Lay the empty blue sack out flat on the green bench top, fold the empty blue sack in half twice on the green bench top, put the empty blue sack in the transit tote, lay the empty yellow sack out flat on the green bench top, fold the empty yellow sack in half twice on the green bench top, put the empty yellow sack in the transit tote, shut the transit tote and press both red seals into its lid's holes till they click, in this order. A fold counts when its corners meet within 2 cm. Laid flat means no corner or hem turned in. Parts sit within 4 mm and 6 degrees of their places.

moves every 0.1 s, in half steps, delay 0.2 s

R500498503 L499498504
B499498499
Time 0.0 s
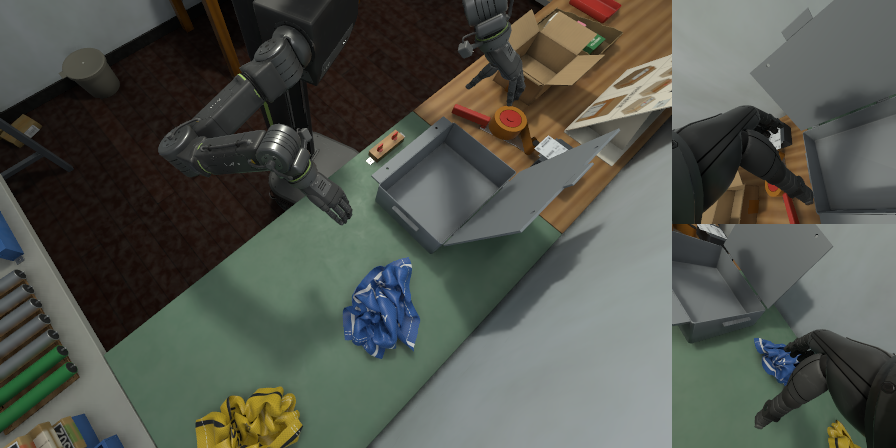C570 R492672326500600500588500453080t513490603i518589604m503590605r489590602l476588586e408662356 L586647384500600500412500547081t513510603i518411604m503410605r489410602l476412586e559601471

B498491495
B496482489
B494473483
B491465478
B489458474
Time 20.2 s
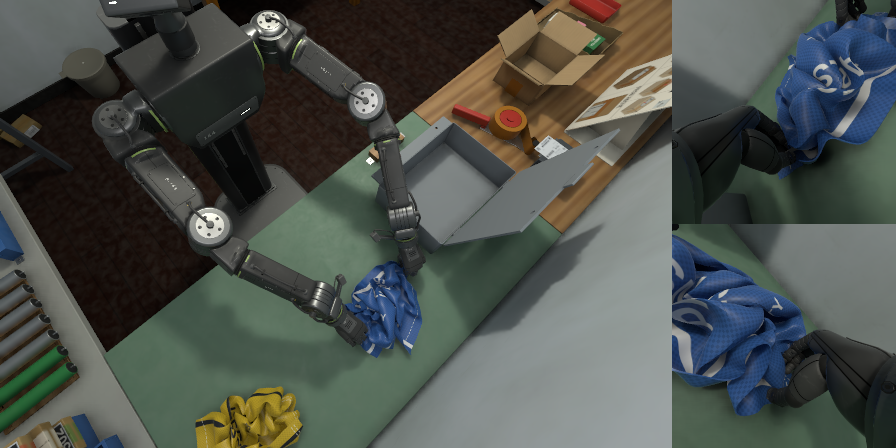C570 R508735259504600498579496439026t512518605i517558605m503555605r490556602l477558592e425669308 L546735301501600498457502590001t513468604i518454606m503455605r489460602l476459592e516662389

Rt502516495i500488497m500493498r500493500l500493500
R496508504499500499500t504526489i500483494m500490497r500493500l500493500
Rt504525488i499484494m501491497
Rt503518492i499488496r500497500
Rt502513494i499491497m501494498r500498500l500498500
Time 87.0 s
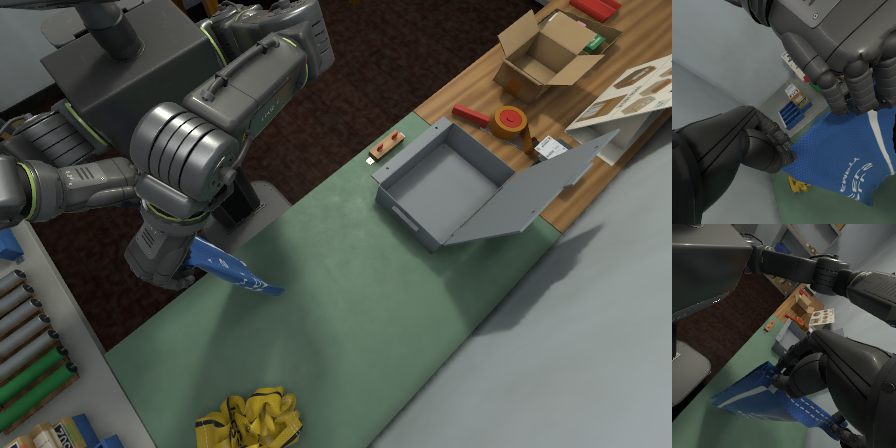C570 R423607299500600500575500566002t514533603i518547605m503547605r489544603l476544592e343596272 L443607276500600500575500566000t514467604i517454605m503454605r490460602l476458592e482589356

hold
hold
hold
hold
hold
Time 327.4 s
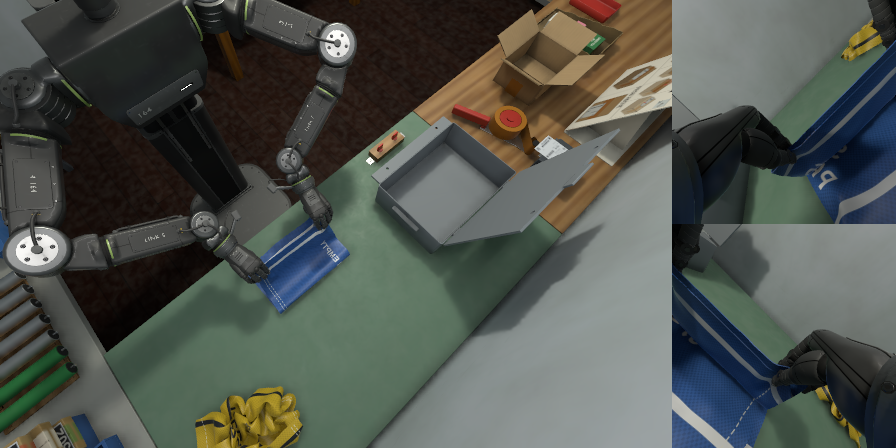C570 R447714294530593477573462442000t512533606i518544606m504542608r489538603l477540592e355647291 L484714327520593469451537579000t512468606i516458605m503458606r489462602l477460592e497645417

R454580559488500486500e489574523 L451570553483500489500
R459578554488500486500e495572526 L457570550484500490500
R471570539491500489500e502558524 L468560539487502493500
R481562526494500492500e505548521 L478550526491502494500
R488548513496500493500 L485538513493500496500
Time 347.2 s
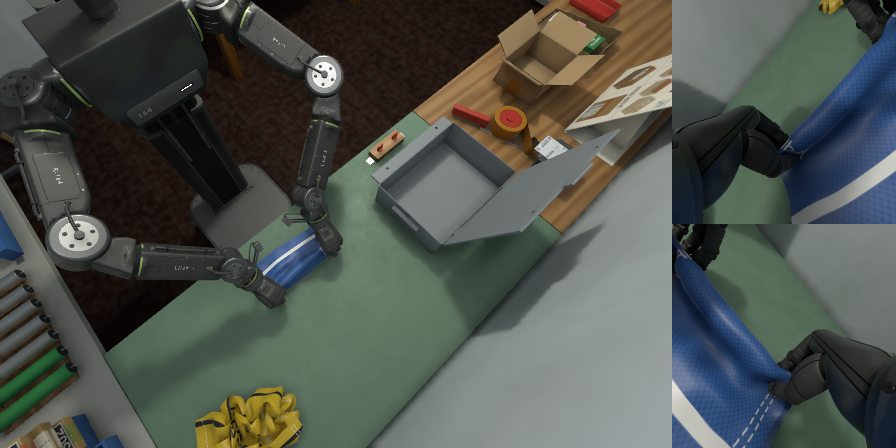C570 R455731282502600499583498444004t513522605i519540605m502539606r490539602l477540592e372644294 L489731315501600498447503585005t513472604i517455605m503455604r489459603l476459592e489652402

R474366530501504504500 L479366524504504501500m500502499r500503500
R476366527 L482366524504504501500i499507497
R482364527e469416498 L486364523e516424529
R486362526501502501500e473418502 L491364524t501488496e510422530
R491362524e479418507 L493362524501502501500
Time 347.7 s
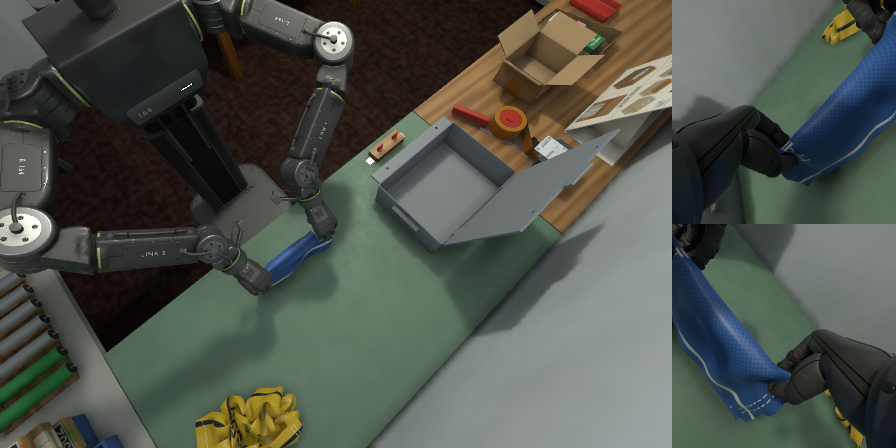C570 R450705288501600499581499442004t513522605i519540605m502539606r490539602l477540592e364626290 L485705320501600499449501586005t513473605i518455606m503456605r489459603l477459592e495637409

R495362523e479422510 L496362524
R498370523e485428513 L499368521
R499404516 L500402517
R497444511
hold
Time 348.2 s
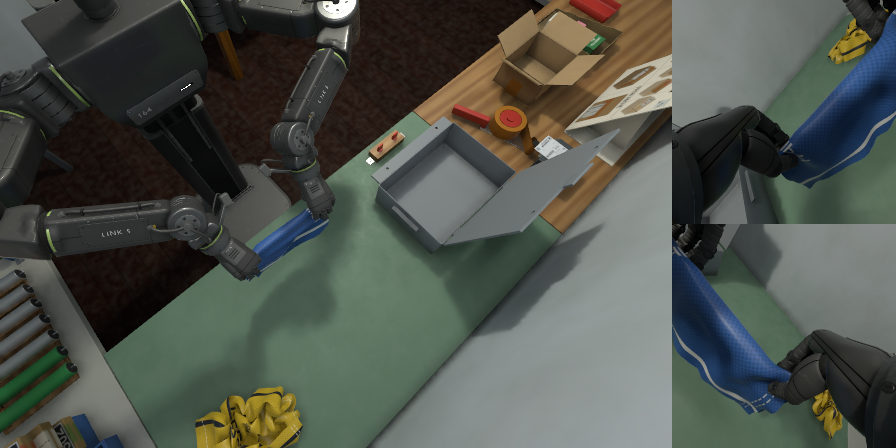C570 R449679292501600500581499441004t513522605i519540605m502539606r490539602l477540592e358610292 L484679324500600500450501587004t513473604i518455605m503456604r489460603l477460592e498623415

R499494501 L499494501
hold
hold
hold
hold
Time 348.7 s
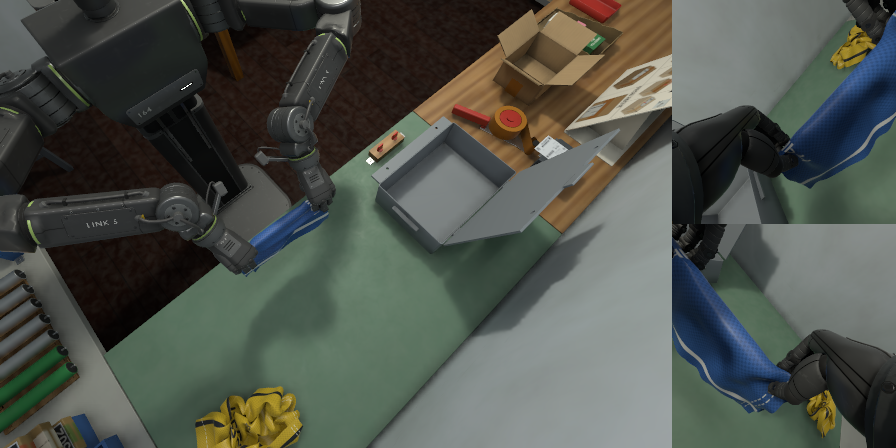C570 R449672293500600500581500441004t513522605i519540605m502539606r490539602l477540592e358607292 L484672325500600500450500587004t513473604i518455605m503456604r489460603l477460592e498619417

hold
hold
hold
hold
hold
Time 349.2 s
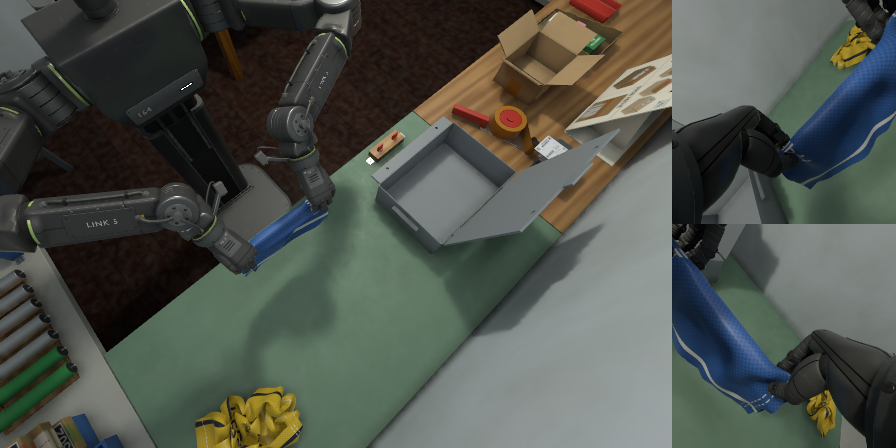C570 R449672293500600500581500441004t513522605i519540605m502539606r490539602l477540592e358607292 L484672325500600500450500587004t513473604i518455605m503456604r489460603l477460592e498619417

hold
hold
hold
hold
hold
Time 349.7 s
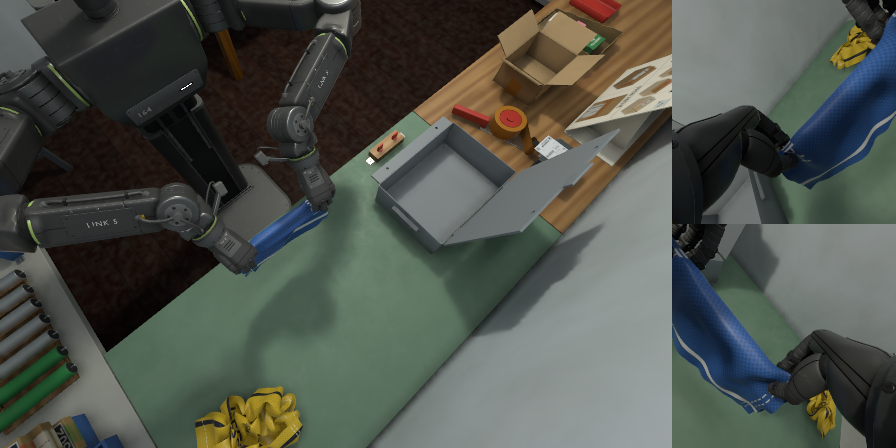C570 R449672293500600500581500441004t513522605i519540605m502539606r490539602l477540592e358607292 L484672325500600500450500587004t513473604i518455605m503456604r489460603l477460592e498619417

hold
hold
hold
hold
B501505500
B503512500
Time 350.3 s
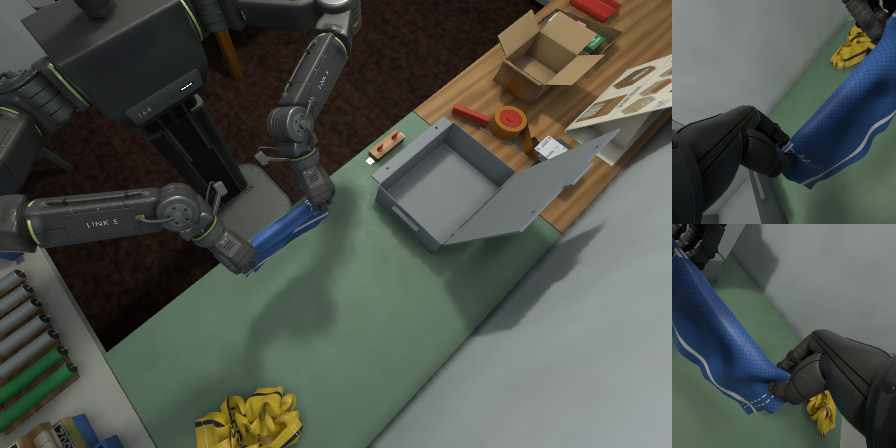C570 R449672293500600500581500441004t513522605i519540605m502539606r490539602l477540592e358607292 L484672325500600500450500587004t513473604i518455605m503456604r489460603l477460592e498619417

B504522500
B506530500
B508538500
B510545500
B511552500
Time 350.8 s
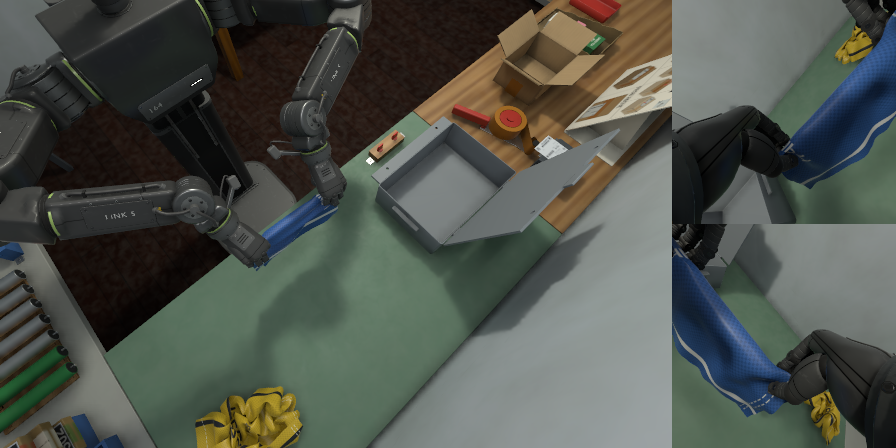C570 R457672298500600500581500441004t513522605i519540605m502539606r490539602l477540592e365607297 L492672330500600500450500587004t513473604i518455605m503456604r489460603l477460592e505619421

B512558500
B513562500
B513566500
B514569500
B515571500
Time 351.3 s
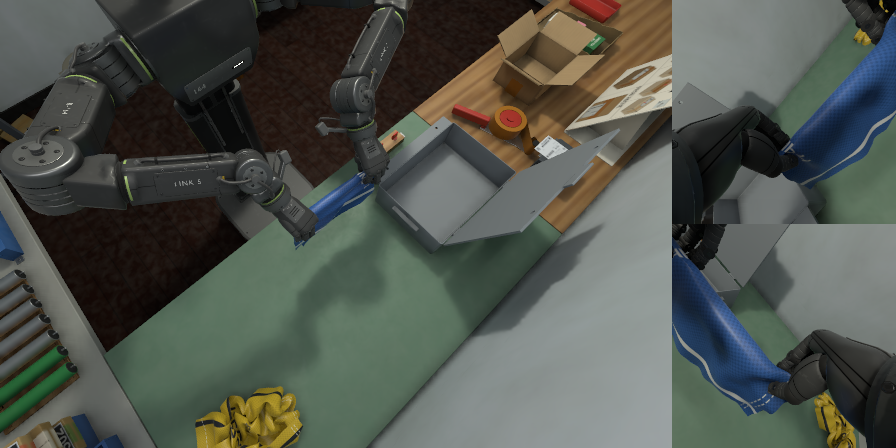C570 R482672312500600500581500441004t513522605i519540605m502539606r490539602l477540592e389607310 L517672344500600500450500587004t513473604i518455605m503456604r489460603l477460592e528619435

B515571500
B514570500
B514569500
B514566500
B513562500
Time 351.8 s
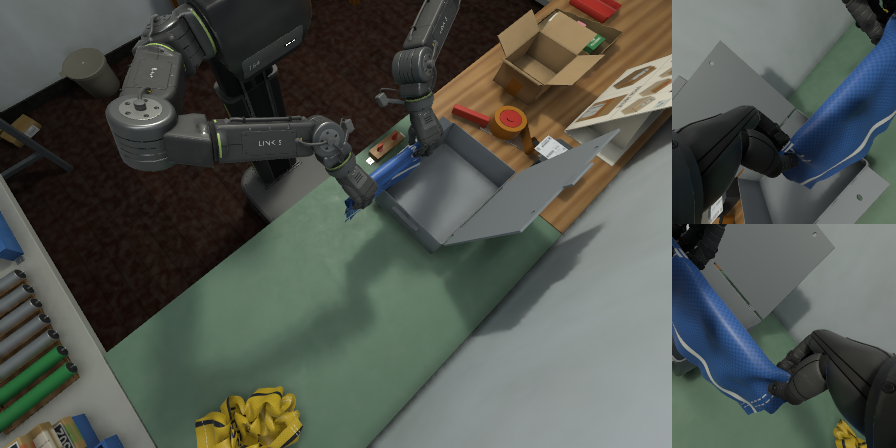C570 R514672331500600500581500441004t513522605i519540605m502539606r490539602l477540592e420607329 L549672363500600500450500587004t513473604i518455605m503456604r489460603l477460592e560619453

B512557501
B511552501
B509545500
B508537500
B506529500
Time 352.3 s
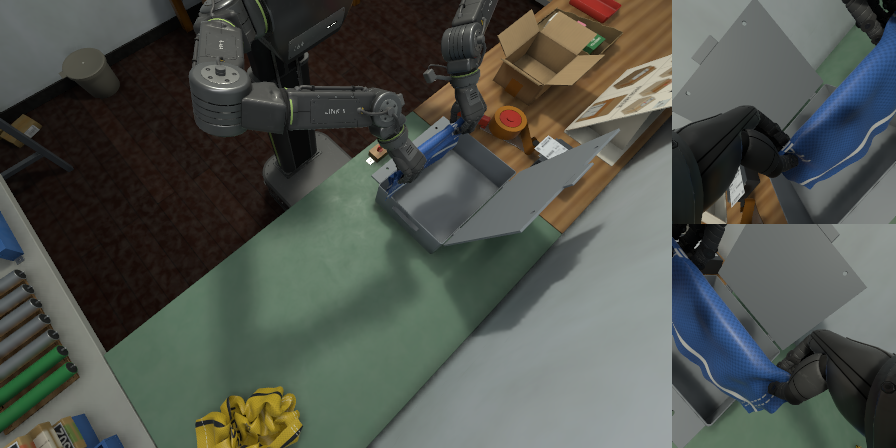C570 R541672347500600500581500441004t513522605i519540605m502539606r490539602l477540592e448607344 L576672379500600500450500587004t513473604i518455605m503456604r489460603l477460592e588619469

B504521500
B502513500
hold
hold
hold
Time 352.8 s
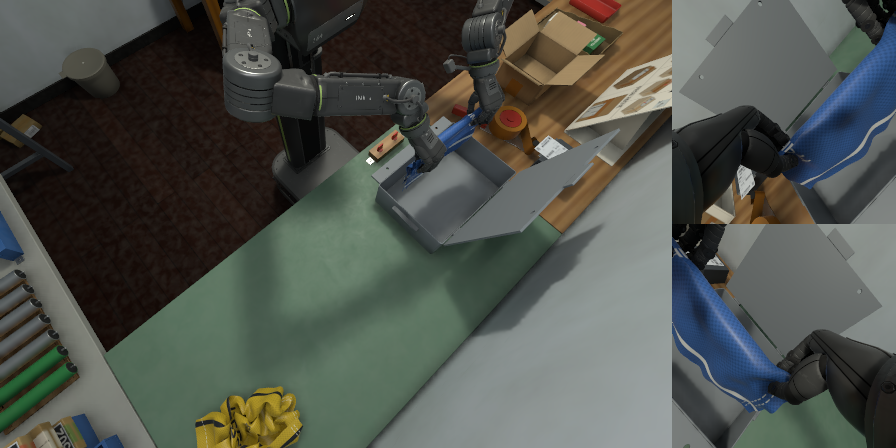C570 R551672353500600500581500441004t513522605i519540605m502539606r490539602l477540592e460607352 L586672385500600500450500587004t513473604i518455605m503456604r489460603l477460592e600619476

hold
hold
hold
hold
hold
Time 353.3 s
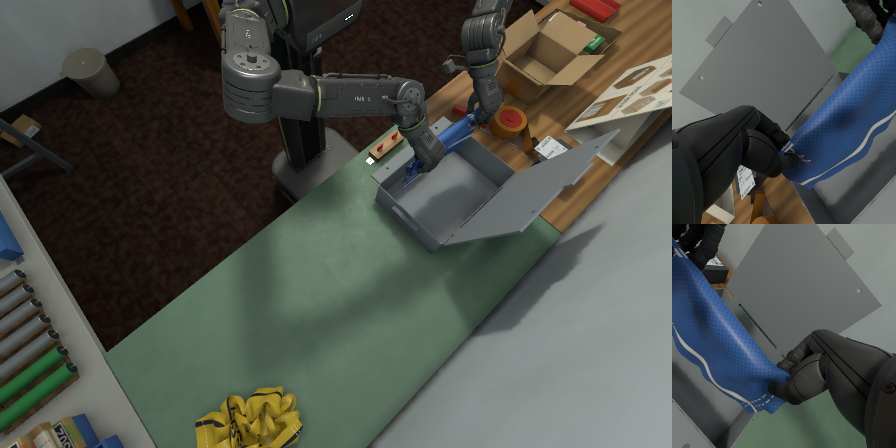C570 R551672353500600500581500441004t513522605i519540605m502539606r490539602l477540592e460607352 L586672384500600500450500587004t513473604i518455605m503456604r489460603l477460592e600619476

hold
hold
hold
hold
hold
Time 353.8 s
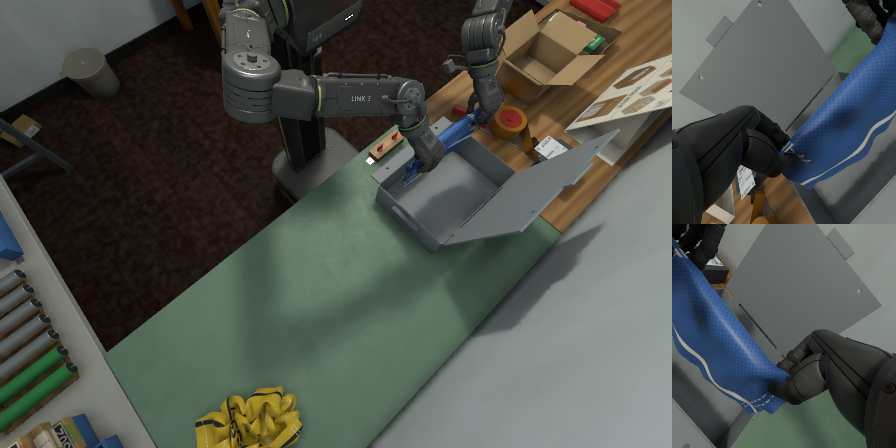C570 R551672353500600500581500441004t513522605i519540605m502539606r490539602l477540592e460607352 L586672384500600500450500587004t513473604i518455605m503456604r489460603l477460592e600619476

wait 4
R507536515 L509536514
R515576525 L516576524
R516612529 L517612525
R513626521e545568496 L514626520e507562504
R506632511e538574498 L507632510e498564493
R503632503e535578501 L504632501e494564483
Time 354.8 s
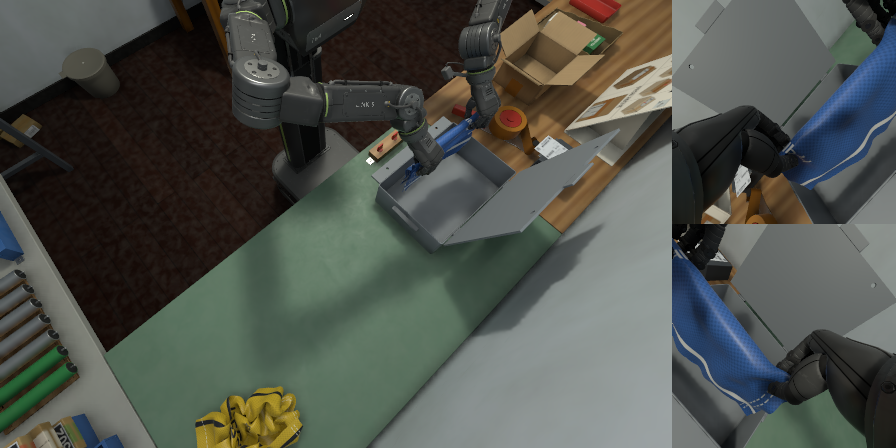C570 R553681355500600500581500441004t513522605i519540605m502539606r490539602l477540592e464611351 L588681387500600500450500587004t513473604i518455605m503456604r489460603l477460592e601624478

R512626484499500496500e537582505 L514624486497502497500e490566473
R530614466497500494500 L530612466494500497500e484566459
R550600445494500492500 L550598445491500494500e478560448
R562590432493500490500 L562588432489500495500
R568580424490500487500 L571580424486500492500
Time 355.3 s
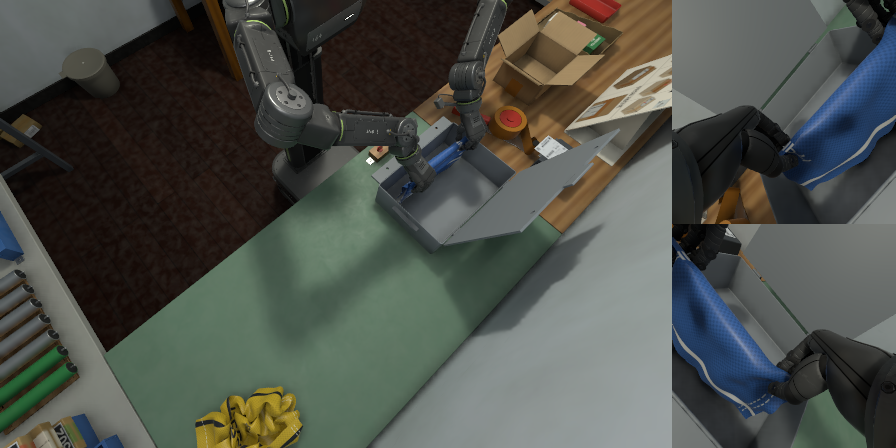C570 R556706354501600500581499441004t513522605i519540605m502539606r490539602l477540592e472626351 L591706386501600500450501587004t513473604i518455605m503456604r489460603l477460592e600637475

R568576424490500485500 L569574425484500490500
R550570443 L553570442
R529568467496500493500 L529566467494500494500
R506564494500502503500e533546529 L506562494503500500500
R490560510504502507500e524534524 L490556510507500504500
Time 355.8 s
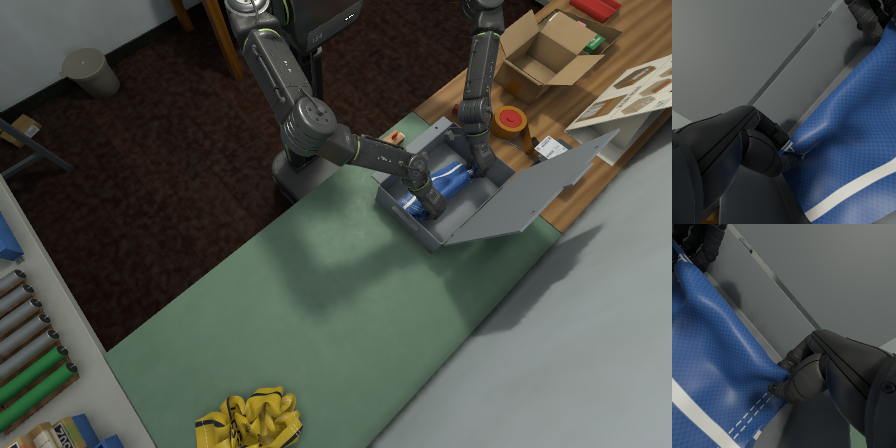C570 R569723340507600495580491441004t513522605i519540605m502539606r490539602l477540592e482641357 L604723371504600492451509587004t513473604i518455605m503456604r489460603l477460592e593648464

R486542514 L488540513
L490522510
hold
hold
hold
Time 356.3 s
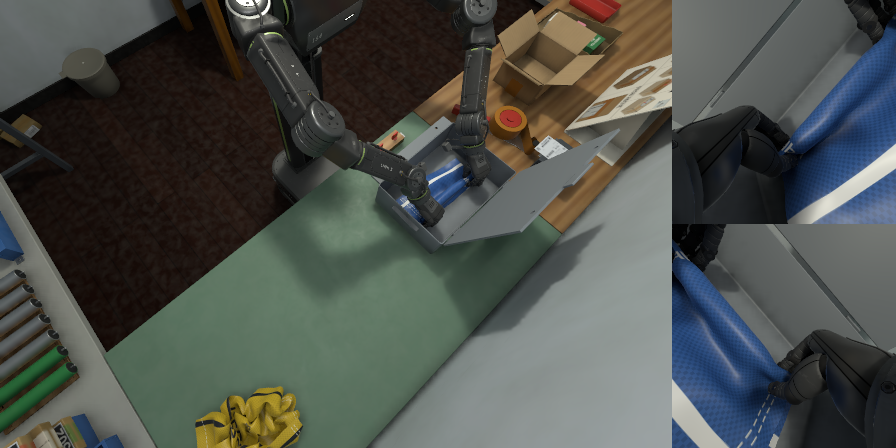C570 R569733340505600497580494440004t513523604i519540605m502539606r490539602l477540592e486647360 L604733371503600495451506587004t513473604i518455605m503456604r489460603l477460592e590654460

hold
R482468519500498503500 L482464519504500501500e519472515
R464434537501498504500 L465430536e535448536
R450402552503500506500 L451400553506500503500
R443386559503500506500 L443388562507500504500
R439386566504500507500e446414467 L440388568
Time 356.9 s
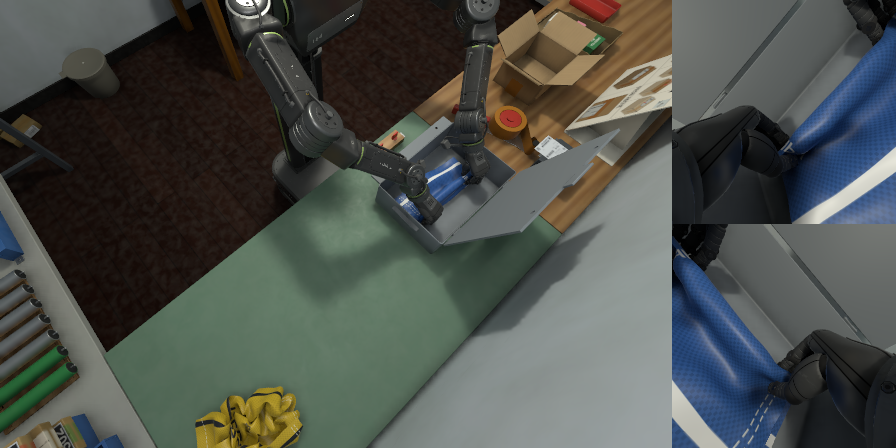C570 R567730342504600497581495441004t513523604i519540605m502539606r490539602l477540592e484644358 L602730373503600496451505587004t513473604i518455605m503456604r489460603l477460592e592651462

R436392569e447418474 L436394569506500503500e523458542
R431404575e447426480 L432404576e524448559
R428416578e449440484 L431418578503500503500e519452558
R439446566 L440448568
R454478550 L454480550
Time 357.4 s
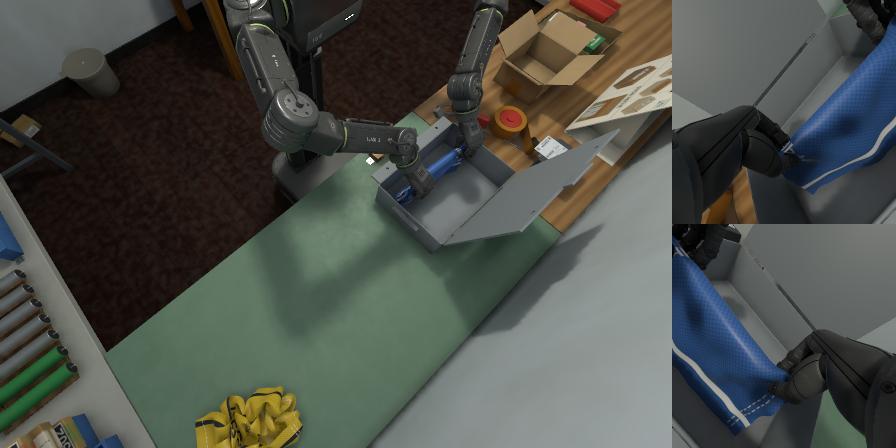C570 R555709355501600499580499441004t513523605i519540605m502539606r490539602l477540592e472628351 L591709386501600499450501587004t513473604i518455605m503456604r489460603l477460592e599639475

R472512529 L471514530
R488536513 L489536514
R504556493 L504556496
R519568480e526542508 L519568480500500500500
R533574463500500497500e533546512 L533574463499500499500e487538462
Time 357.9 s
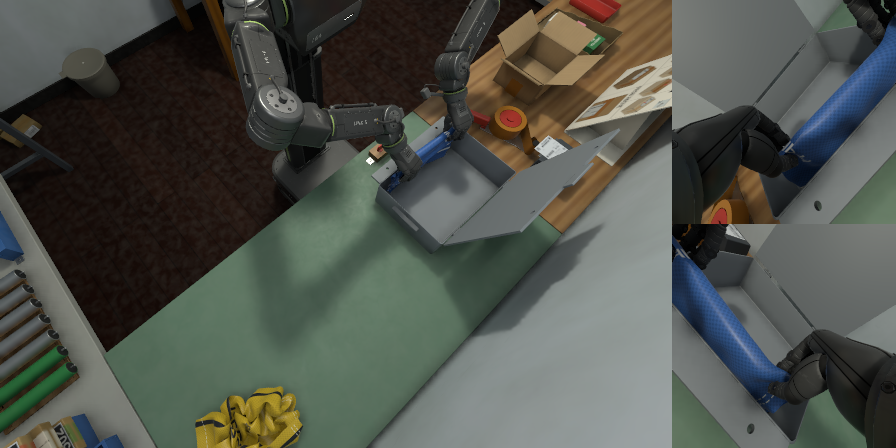C570 R547705364500600499580499441004t513523605i519540605m502539606r490539602l477540592e467626350 L582705395500600500450501587004t513473604i518455605m503456604r489460603l477460592e601637481

R544574451499500496500 L546574450497500497500e482538452
R551572441497500494500 L554572441493500496500e478540448
R555570437496500493500 L557570438493500496500e475542445
R555564437496500493500 L557562438493500496500e472540445
R555558440494500494500 L555556440e469536443
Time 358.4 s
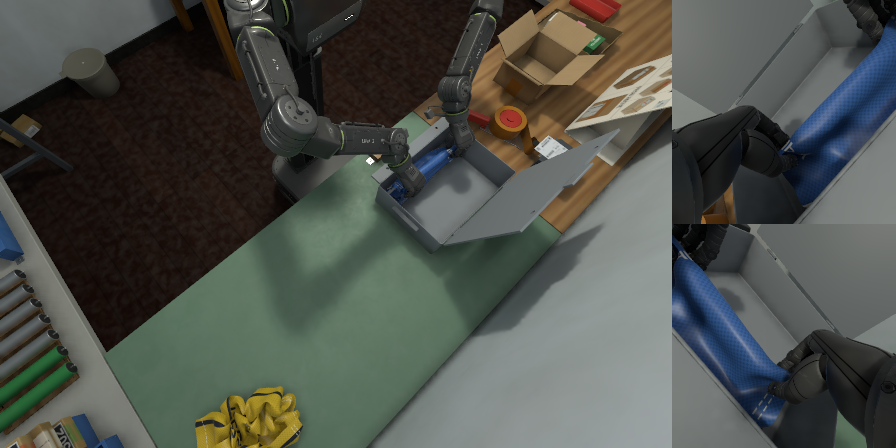C570 R554720357501600500580499441004t513523605i519540605m502539606r490539602l477540592e473635352 L589720388501600499450501587004t513473604i518455605m503456604r489460603l477460592e598644475

R553550442 L553550442496500496500e466532440
R549542447 L549544447
R535528461 L535528464
Re517526517 L519514480
hold
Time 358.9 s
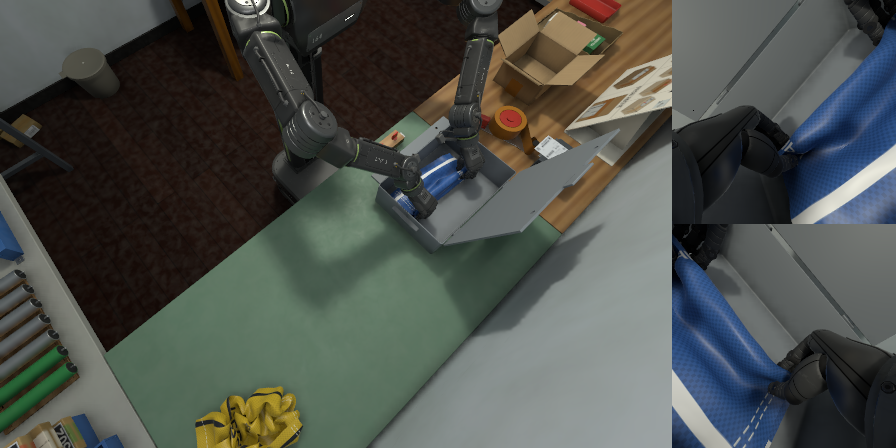C570 R564731344503600497581496441004t513523605i519540605m502539606r490539602l477540592e483644358 L600731376502600496451504587004t513473604i518455605m503456604r489460603l477460592e593651464

hold
L500498500
hold
hold
hold
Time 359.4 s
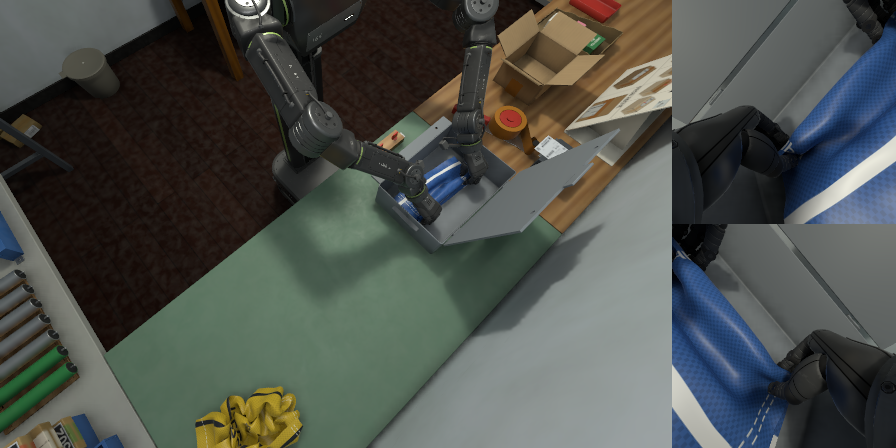C570 R567733342504600497580495441004t513522605i519540605m502539606r490539602l477540592e485647359 L602733373503600496451505587004t513473604i518455605m503456604r489460603l477460592e591652461

L500500503
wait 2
R483460517501500501500 L486458517501500501500
R469420532503500503500 L471416533503500503500
R458380543504500504500e454408461 L460378545507500504500e543418553
R454364548504500507500e454396467 L456364549507500504500e539410552
R458356543 L458358543507500504500
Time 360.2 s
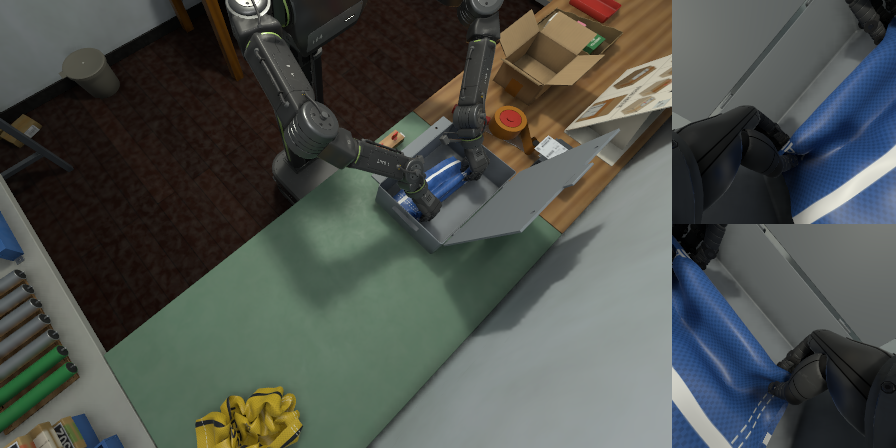C570 R565727344503600498580496441004t513522605i519540605m502539606r490539602l477540592e482644357 L601727375502600496450504587004t513473604i518455605m503456604r489460603l477460592e593650463

R464354537e459398482 L464356537
R472352529e460400489 L472354529
R478350523e460404495 L476350524
R481348520e465406502 L479348522
R481354517e466414506 L481354520
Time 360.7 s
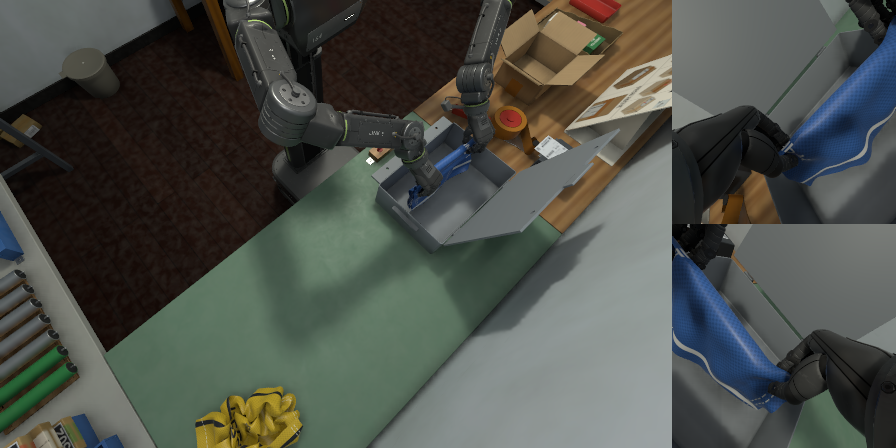C570 R558699351501600499580498440004t513522605i519540605m502539606r490539602l477540592e473624352 L594699383501600499450501587004t513473604i518455605m503456604r489460603l477460592e599633473

R486392514 L486392514
R489438509
R496476504 L496476504
R497492500501500501500
R500496500
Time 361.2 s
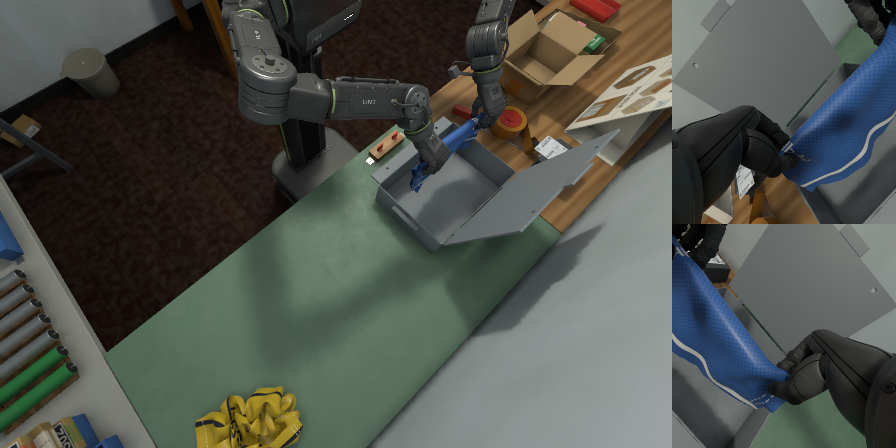C570 R556678354501600499580499441004t513522605i519540605m502539606r490539602l477540592e466609352 L591677386501600499450501587004t513473604i518455605m503456604r489460603l477460592e601620478

hold
hold
hold
hold
hold
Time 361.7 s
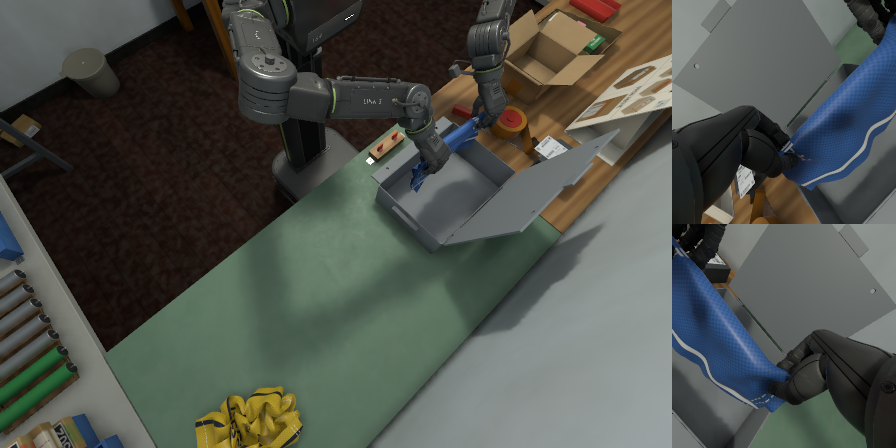C570 R556677354500600500580500441004t513522605i519540605m502539606r490539602l477540592e466608353 L591677386500600500450500587004t513473604i518455605m503456604r489460603l477460592e600620479

hold
hold
hold
hold
hold
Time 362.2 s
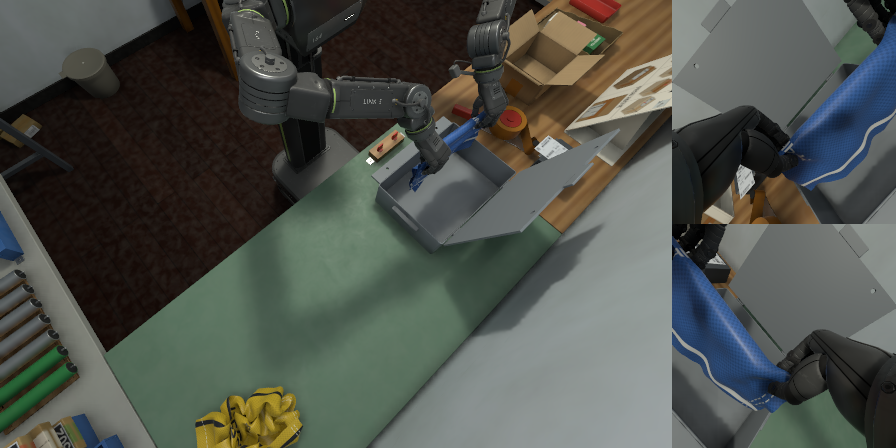C570 R556677354500600500580500441004t513522605i519540605m502539606r490539602l477540592e466608353 L591677386500600500450500587004t513473604i518455605m503456604r489460603l477460592e600620479

hold
hold
hold
hold
hold
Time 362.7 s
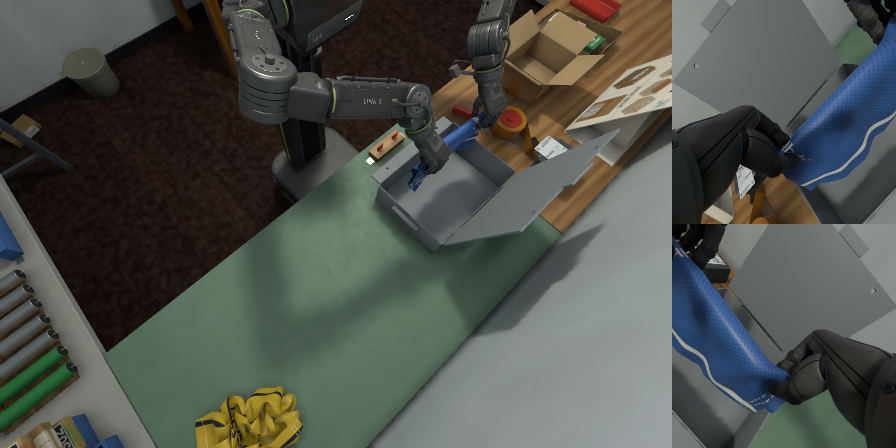C570 R556677354500600500580500441004t513522605i519540605m502539606r490539602l477540592e466608353 L591677386500600500450500587004t513473604i518455605m503456604r489460603l477460592e600620479

hold
hold
R481532520501500501500 L482532522503500500500
R465568539503500506500 L465566539506500503500
R451598553504500507500 L454598553507500504500
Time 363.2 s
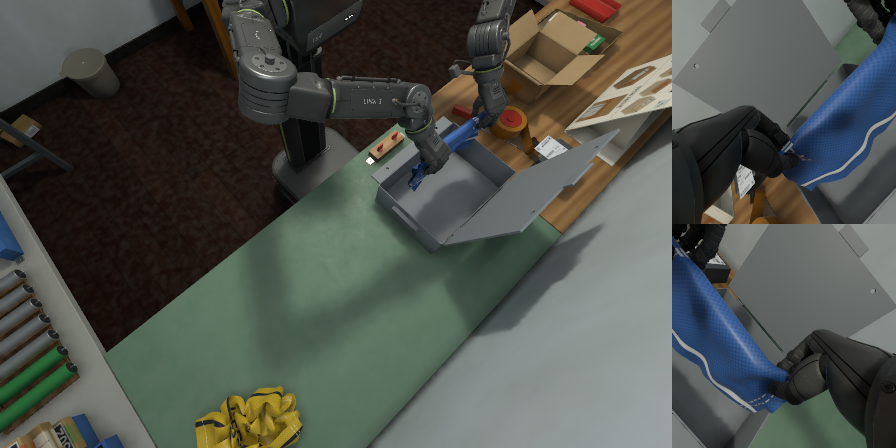C570 R556677354500600500580500441004t513522605i519540605m502539606r490539602l477540592e466608353 L591677386500600500450500587004t513473604i518455605m503456604r489460603l477460592e600620479

R451606553506500508500e508550491 L453606552509500506500e502546507
R463604542506500508500e514550494 L463604542509500506500e504544499
R476596527506498508500e521550498 L475598529509500506500e500542492
R490588510e524550501 L489588512e495544482
R503580497504500504500e524548504 L503580497506500503500e492542476
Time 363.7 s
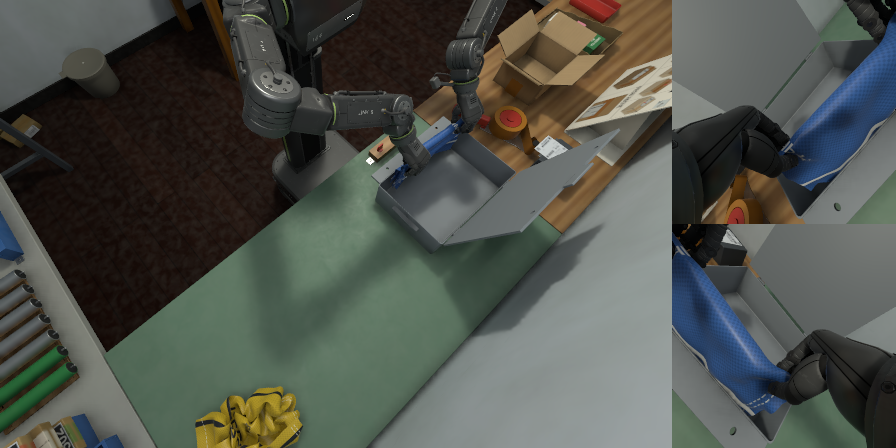C570 R548695363496600503580505441004t513522605i519539605m502539606r490539602l477540592e467616351 L584695395498600505450494587004t513473604i518455605m503456604r489460603l477460592e601627480

R512572487e526544505 L514570486e492534473
R517564480 L519564480
R518562478 L519562480
R517560480 L518562481
R519562477 L521562478499500499500
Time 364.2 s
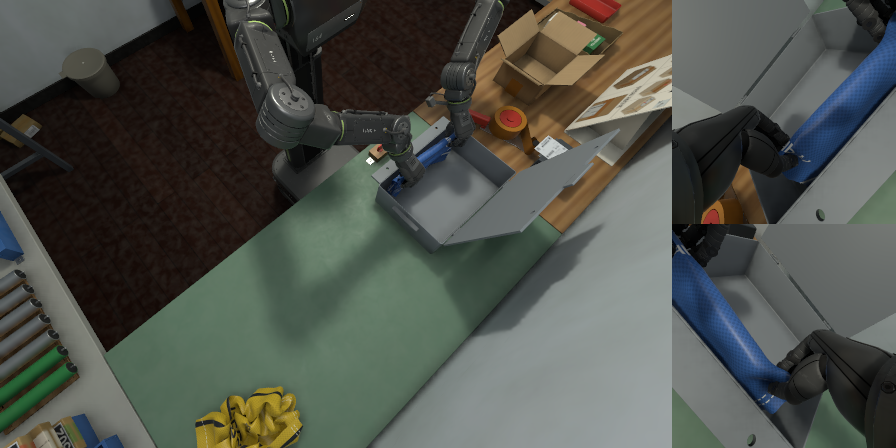C570 R549711362493600506580509441004t513522605i519539605m502539606r490539602l477540592e471625351 L585711393496600508450491586004t513473604i518455605m503456604r489460603l477460592e600635476

R525562474497500497500 L524562476496500499500
R528562468 L529560470
R530558466497500494500e533546518 L530558466494500497500
R532554464496500493500 L533554465493500496500
R533548463493500490500 L532550464491500494500e478534465
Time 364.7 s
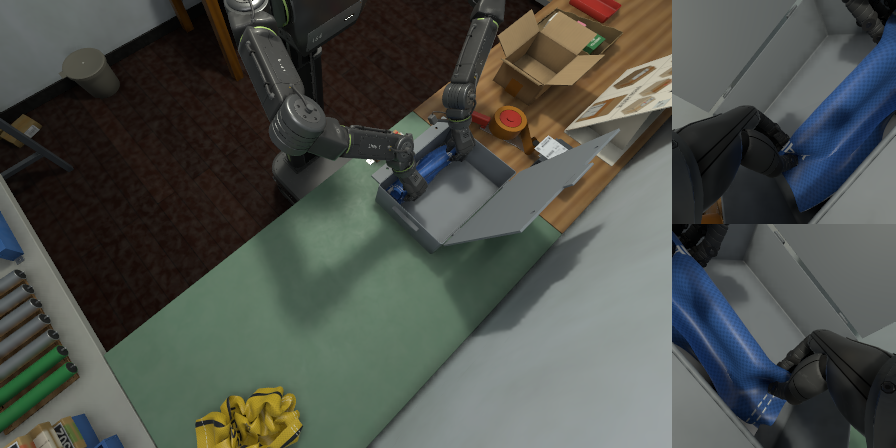C570 R554724357493600505580509441004t513522605i519539605m502539606r490539602l477540592e476635353 L590723388496600507451492587004t513473604i518455605m503456604r489460603l477460592e598642472

R532546464493500490500 L533546465490500493500e478530468
R530542466491500489500 L532542467490500493500
R522530474 L524528476491500494500
hold
L506506494
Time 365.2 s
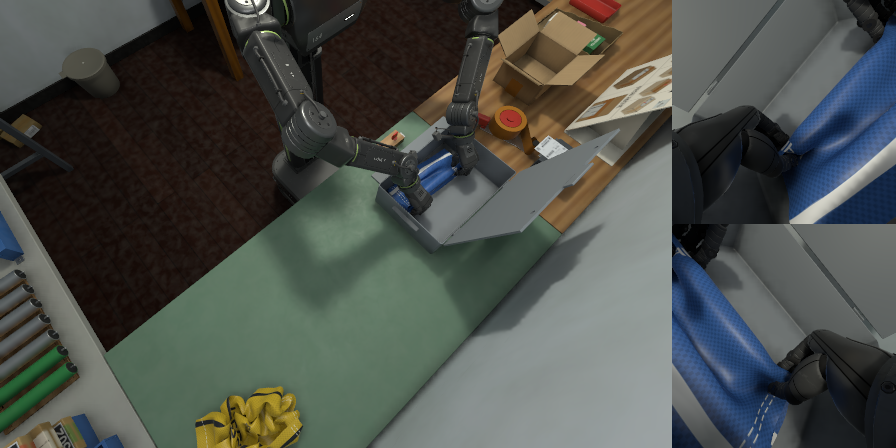C570 R561733349499600502581502441004t513522605i519539605m502539606r490539602l477540592e481643357 L596734381499600502451498587004t513473604i518455605m503456604r489460603l477460592e594649465

L503506497
hold
hold
hold
R501508496501500501500t500513497i498495498m501497499r500501500l499501500 L501506499503500500500t500489497i500506498r500501499l499499500
R503508494503500503500t500505499i500506502m500508501r499510502l498506501e504508504 L503504497504500501500t500498499i500496501m500492502r499491501l496491502
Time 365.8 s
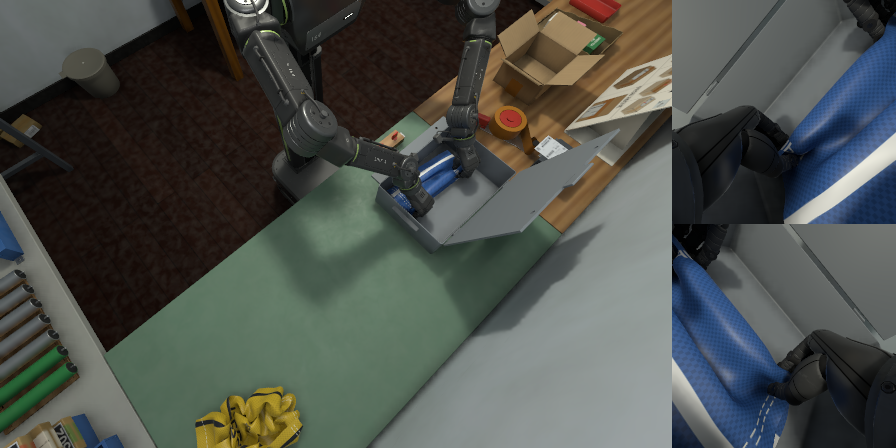C570 R562734348500600501580501441004t513521605i519539604m503539606r490539602l477540592e482645358 L597734380500600500451500587004t513473604i518456605m503457604r489460603l477460592e593651464

R506508491t499493500i501522503m500520501r498524502l497522502e501512504 L506506494506500503500t499511500i500482501m500480502r498477501l497478502
R507508490500500503500t499487500i501531502m500529500r500530500l500530500e503516506 L508506491t499518500i499478500m500476501r500473500l500472500
R508506489t499486500i499526499m501523500r500522499e503514506 L510504490t500520500i500475499m500480500r501477499l502480499
R508506489t499486500m501512499r501511498 L510504490t500516500i500477499m500482500r502489498l502490499
R510506487t499489499i499512496m501506498r501504499l501505499 L510504490i500481498m501486499r501495498l502494499
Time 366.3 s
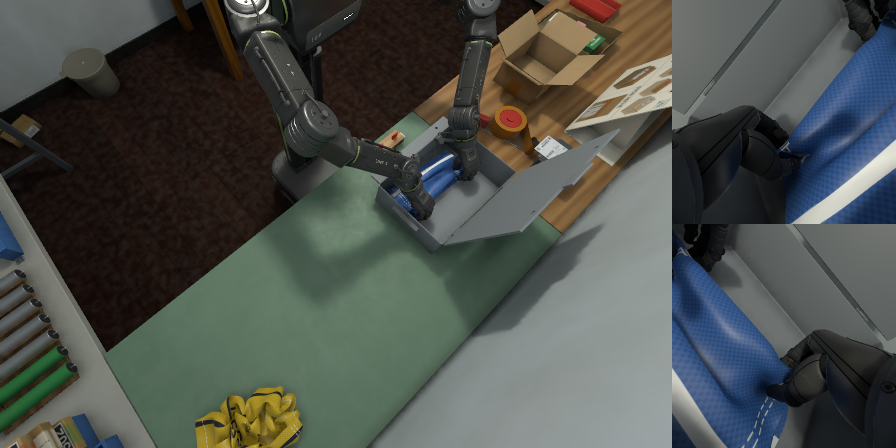C570 R562734348498600502580503441025t514518604i519556608m502556607r488559604l474559594e483646358 L598734379499600502451498587023t513481604i518447605m503443605r487441604l474441594e592650462

R510504487t498491499i500504499m500503499l501502499 L510502487t500501500i499487499m501489500l501496499
R510504487i500501500 L510502487t500498500i500501501m500491501
R508504489500500500500i500498501 L510500487501500501500t500496500i500506501m500495501r500501500l500500499
R510502487t498499500 L511500488t500490500i500511502m499502502r500504500l500503500
R511502486501498501500t497502500 L511500488503500503500t501482498i500512500m499506501
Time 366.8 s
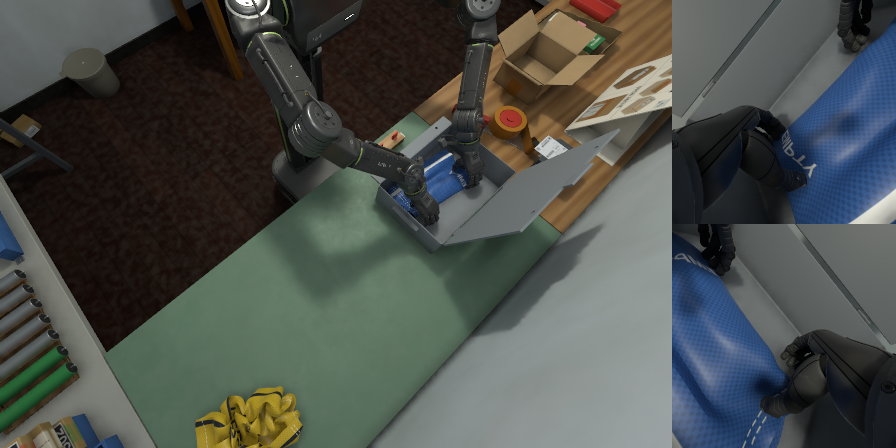C570 R564734345497600502580504441055t514503604i518573605m503570605r490571602l477572592e485647359 L600734377499600502451497587059t513495604i517421604m504426604r489429602l477428592e591650460

R514500483503500503500t497504501 L512500487506500503500t501479497i500512500m499507501l500503500
R515500481504500507500t498505501m500501500 L514500486510500504500t500487498m500506500r500504500l500505500
R515498481506500508500t499505501 L517498483511500505500t500496500i500506500m500505501r500507500l500507500
R518498481506500508500t499505500i500503500m500502500e522522524 L517498480509500506500t499501501m500503501r500508500l500508500
R519498477t500504500m500502501 L519498477t500503501m500502501r500507500l500506500
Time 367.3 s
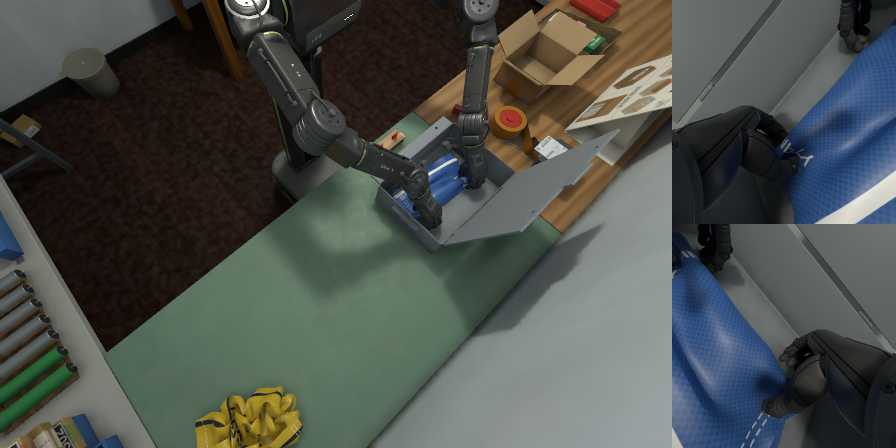C570 R566734342495600504580506441053t512504604i518569605m503570605r490571602l477572592e487647361 L602734374497600505451495587026t514475602i517437605m504435604r489433602l477432592e589650457

R525500474t500503500i500505500m500502501 L522498474503500503500i500501500r500505500l500505500
R526500470t501501500 L525498471t500502501m500500501r500504500
R526500473t501500500 L525498471l500503500
R518502478i500503500m500503501 L518500478t500501500
Lr500501500
